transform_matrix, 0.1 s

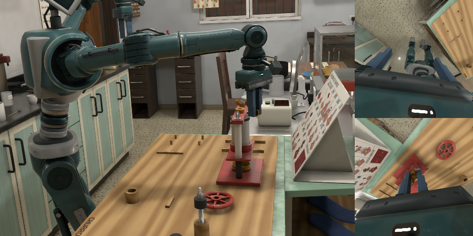R 482 -585 1119, 1 -1 -100, -91 -40 0, 17. L 316 157 1295, 0 0 -100, 0 -100 0, 110. Base. Camera -119 -1615 1442, 33 91 -27, 93 -35 -6
right matrix: 0.404 -0.915 0.007 0.482 -0.915 -0.404 -0.008 -0.585 0.010 -0.003 -1.000 1.119; gripper: 0.017
left matrix: 1.000 0.002 0.000 0.316 0.002 -1.000 -0.002 0.157 0.000 0.002 -1.000 1.295; gripper: 0.110
base: 0.000 0.000 0.000

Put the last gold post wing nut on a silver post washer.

right matrix: 0.669 -0.744 0.004 0.468 -0.744 -0.669 -0.007 -0.561 0.008 0.001 -1.000 1.153; gripper: 0.009
left matrix: 1.000 0.002 0.000 0.316 0.002 -1.000 -0.002 0.157 0.000 0.002 -1.000 1.294
